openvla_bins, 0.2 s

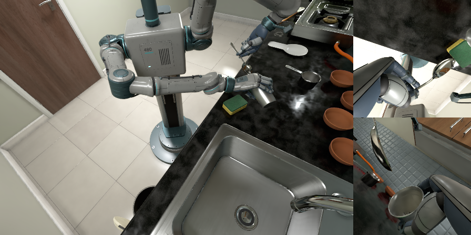R 353 -109 684, 78 48 39, 61 -51 -61, 56, tips 15 9 123, 21 80 123, 4 79 123, -12 78 120, -28 76 108. L 288 -289 750, -86 49 16, -31 -26 -91, 0, tips 14 -41 122, 24 -53 121, 5 -55 122, -8 -28 65, -17 -31 57. Camera 1534, -9 -58 -81

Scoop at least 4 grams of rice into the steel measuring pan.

128 128 128 128 128 128 112 128 128 128 128 128 128 128 128 128 128 128 128 128 128 128 131 138 130 113 118 133 0 128 128 128 128 128 128 128 128 128 128 128 128 128 128 128
